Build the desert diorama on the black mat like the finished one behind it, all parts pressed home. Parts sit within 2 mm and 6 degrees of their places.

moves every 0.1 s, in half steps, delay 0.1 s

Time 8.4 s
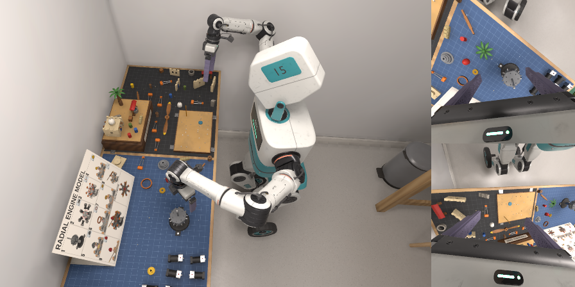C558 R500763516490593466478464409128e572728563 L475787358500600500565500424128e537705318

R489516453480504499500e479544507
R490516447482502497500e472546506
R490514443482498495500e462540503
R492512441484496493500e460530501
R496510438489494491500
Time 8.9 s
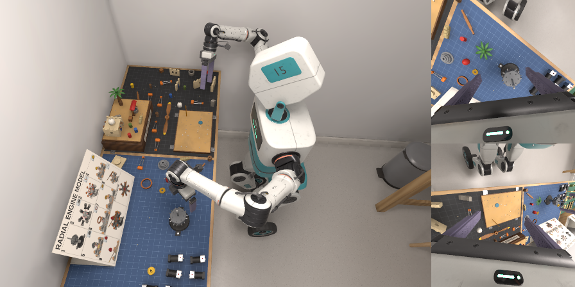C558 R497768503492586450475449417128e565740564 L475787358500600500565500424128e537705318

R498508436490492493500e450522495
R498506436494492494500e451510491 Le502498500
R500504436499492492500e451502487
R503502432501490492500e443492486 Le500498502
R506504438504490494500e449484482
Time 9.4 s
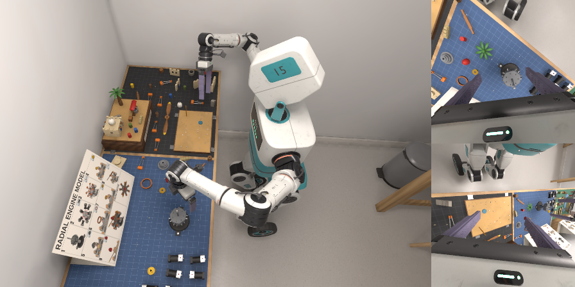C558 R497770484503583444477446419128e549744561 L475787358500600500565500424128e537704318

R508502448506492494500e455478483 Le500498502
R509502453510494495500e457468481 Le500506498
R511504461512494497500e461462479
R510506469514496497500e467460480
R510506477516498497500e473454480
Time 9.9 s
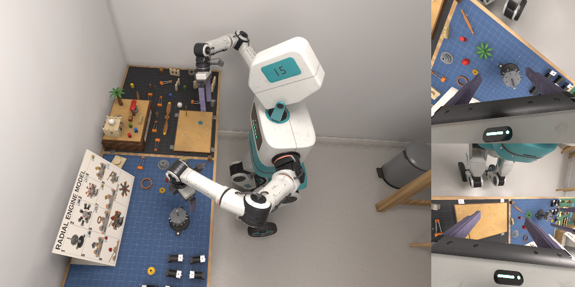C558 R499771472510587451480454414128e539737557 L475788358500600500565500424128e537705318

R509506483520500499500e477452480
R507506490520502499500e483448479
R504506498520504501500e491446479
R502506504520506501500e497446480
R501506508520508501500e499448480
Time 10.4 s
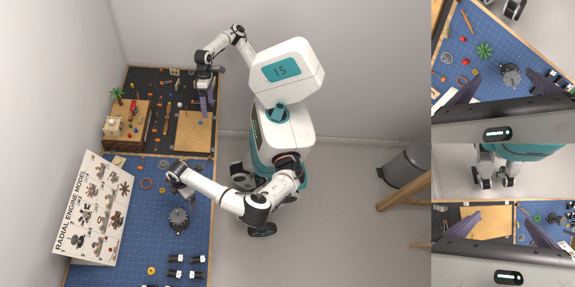C558 R501773468511595469479472406128e534721550 L475787358500600500565500424128e537705318

R499504514520508503500e505450480
R499502518520510503500e509452483
R497500520518512503500e511456483
R496500522516510505500e515460485
R496498522514510505500e517464487
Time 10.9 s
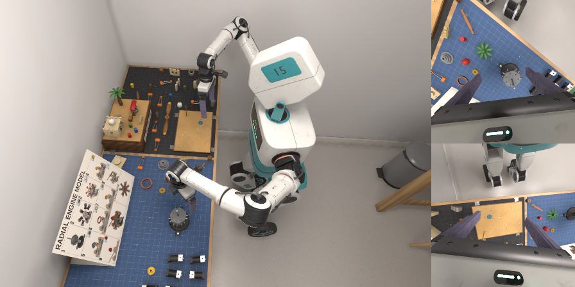C558 R500774472507599485471487405128e535710546 L475787358500600500565500424128e537705318

R496498522514510503500e515466487
R496498522512510503500e515470487
R497496520510510505500e515474489
R497496516508508505500e515480491
R499498514508506503500e511484493
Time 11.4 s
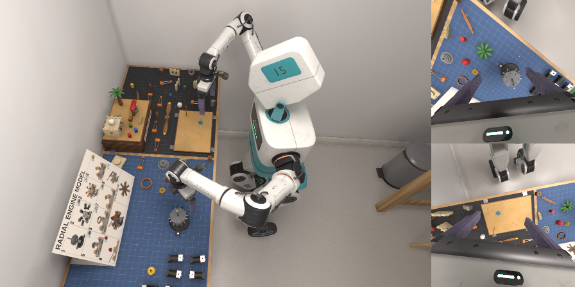C558 R499773478502600496462497407128e540702543 L475787358500600500565500424128e537705318

R499498512506506500500e506488494
Re506490496
R498500504
hold
R500498500
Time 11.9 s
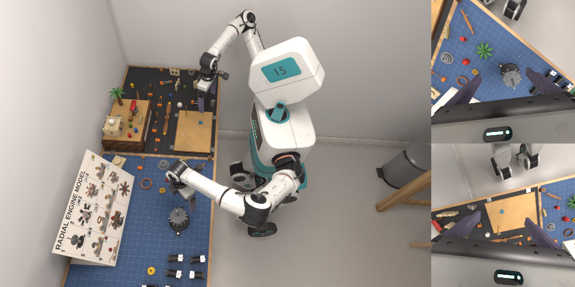C558 R499773480501600500459500409128e542699542 L475787358500600500565500424128e537705318

hold
hold
hold
R501514514500508502500e501520516
R504528530500516502460e502544534
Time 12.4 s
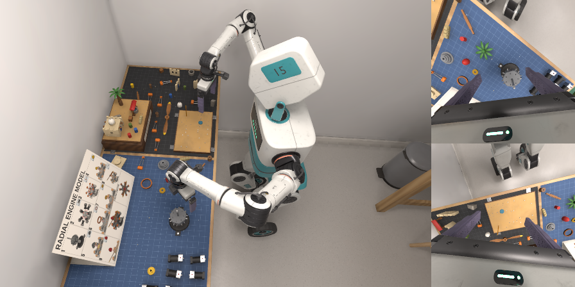C558 R499773481500600500458500409128e542699542 L475787358500600500565500424128e537705318

R508538553500526500460e508572553
R509544573500538500460e520598564
R512548589500546500500e535622569
R513550599502550500460e548628559
R515550603502554500460e561620544
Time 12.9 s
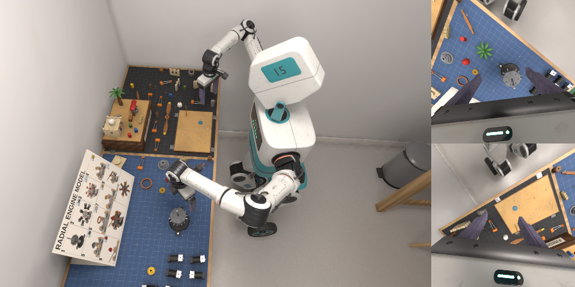C558 R502785502499600499428499431067e549728560 L475787358500600500565500424128e537705318

R515550603502554500460
R515548603502554498478
R513546603502554498500e568580509
R513542603502552500500e568562501
R515538603502552500500e570540499
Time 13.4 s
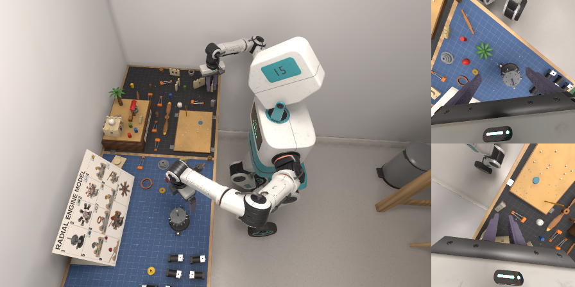C558 R506798529499600499403499475026e569753564 L475787358500600500565500424128e537705318

R513534603502552500500e560524496
R511530597502550500500e548510495
R508524581502542500500
R508520563502532500500
R503512542502520500500e514494499
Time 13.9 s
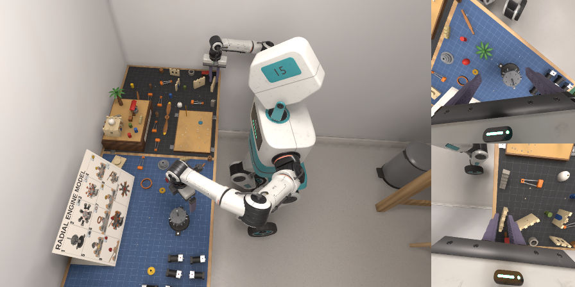C558 R509806553499600500401499517026e581757563 L475787358500600500565500424128e537705318

R502508524502512500500e510488501
R501504510
hold
R498498500500500500500
hold
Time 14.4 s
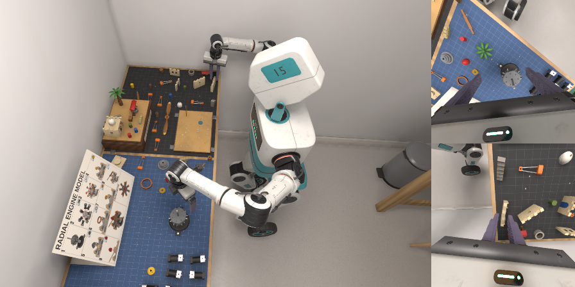C558 R509807556499600500403499522026e583756563 L475787358500600500565500424128e537705318

R500502500
R500510498
R500522498
R498536498
R498546498
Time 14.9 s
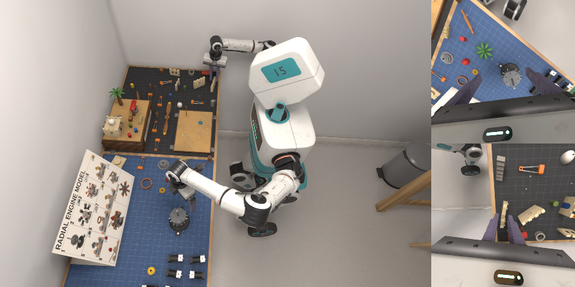C558 R509810556500600500403500522026e583756563 L475787358500600500565500424128e537705318

R498544498
R500534500
R500522500e500506498
R500514500500500500474
hold
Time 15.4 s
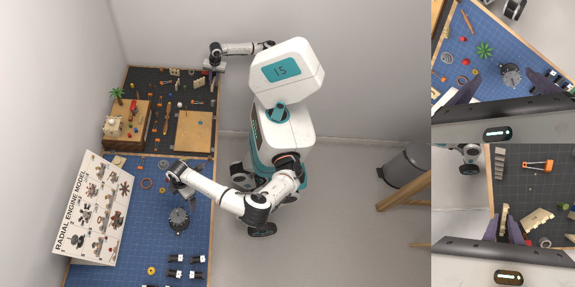C558 R509819555500600500402500522026e584756563 L475787358500600500565500424128e537705318

hold
hold
hold
hold
R498496500
R500478500
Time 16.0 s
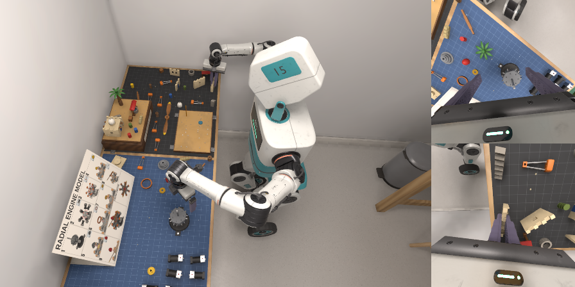C558 R509820555500600500402500522010e584756563 L475787358500600500565500424128e537705318

R500458498500498500500
R499444484500492500500
R498440468500484500500
R496448444500474498500e474498504
R493460421500464498500
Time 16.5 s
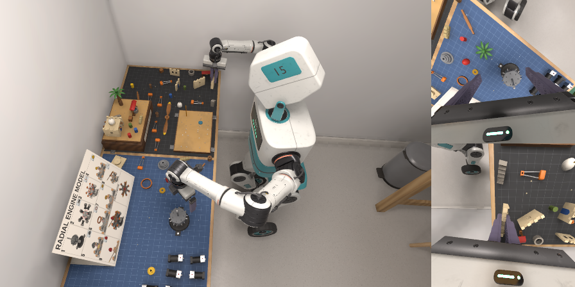C558 R509809552499600500401499516010e582755563 L475787358500600500565500424128e537705318

R489472405500456500500
R487482395498450500500
R481488394498448500500
R477492396498448500500
R471498396498448500500
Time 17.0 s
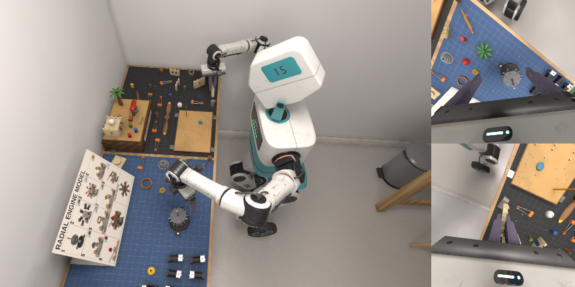C558 R505801524500600501405500470010e564746564 L475787358500600500565500424128e537704318

R467502397498446500500
R461506399498446500500
R457508403498448500500
R453510404498448500500e399458453
R446512406498448502500
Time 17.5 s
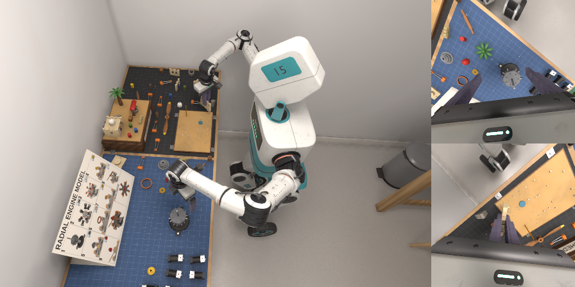C558 R496802500500600501427501431010e542737559 L475787358500600500565500424128e537704318

R442514408500448502500
R440514410500448502500
R436516415498450502500
R435518421498452502500
R442520434498458502500e444500434
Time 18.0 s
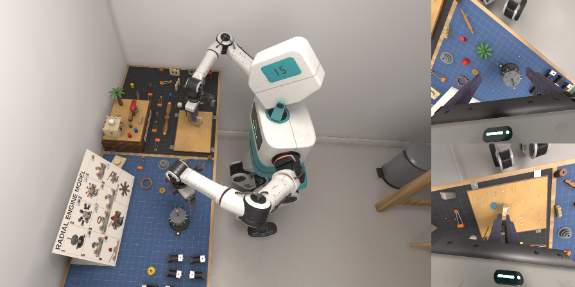C558 R481806475500600501468501405010e517731540 L475787358500600500565500424128e537704318

R451520448498468502500
R466518468500480502500
R479518483500488502500
R490516493
R496512500
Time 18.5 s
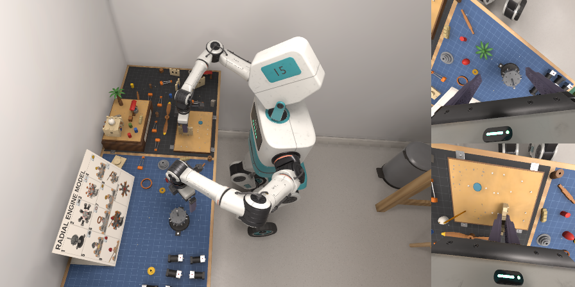C558 R470812462500600500495500400010e506732527 L475787358500600500565500424128e537705318

hold
R500502500
hold
hold
R500500500500500498500
R500500498
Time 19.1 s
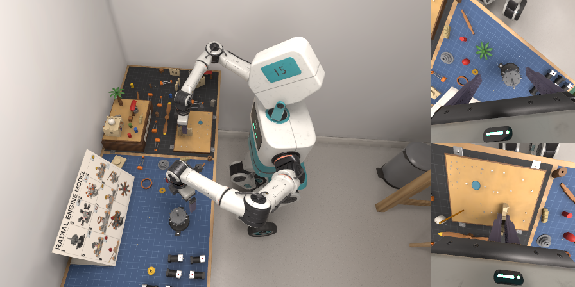C558 R470813462500600500495500400010e506733527 L475787358500600500565500424128e537705318

R500506498
R500512500
R500520500
R500528500
R502530502
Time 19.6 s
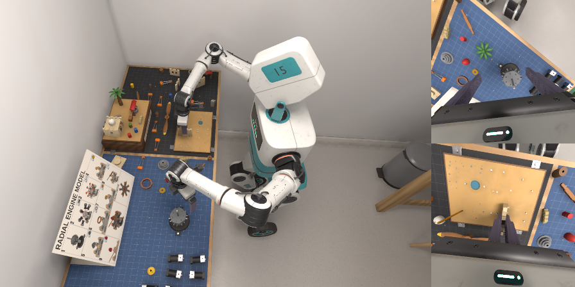C558 R470814462500600500495500400010e505734527 L475787358500600500565500424128e537705318

R502530502
hold
hold
R502518502
R502506502
R502504500
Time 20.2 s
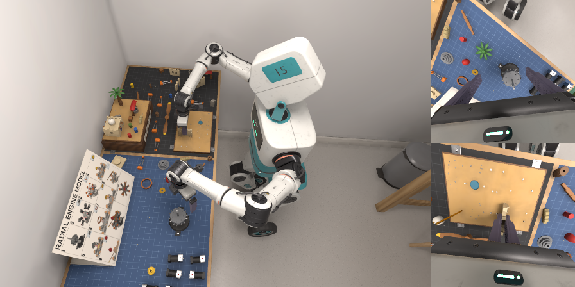C558 R470815462500600500495500400010e505734527 L475787358500600500565500424128e537705318

hold
hold
hold
R500500500
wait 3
R500500500500500500511
hold
hold
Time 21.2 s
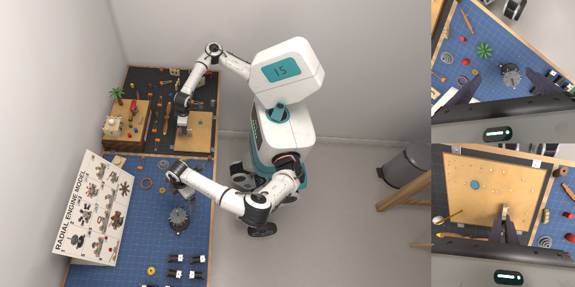C558 R470815462500600500495500400010e506734527 L475787358500600500565500424128e537705318

hold
hold
R502486500
R502470500
R502454500
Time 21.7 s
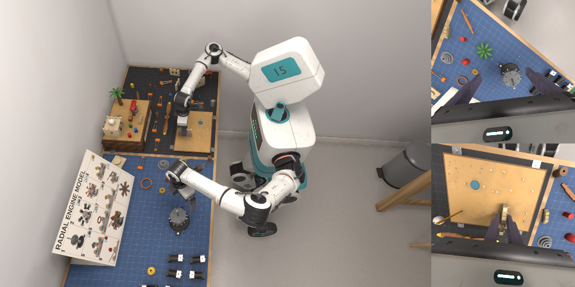C558 R470814462500600500495500400021e506734527 L475787358500600500565500424128e537705318

R500446502
R501448510500508498500
R504456522500518498506
R509464543500530500500
R512470561500544500500
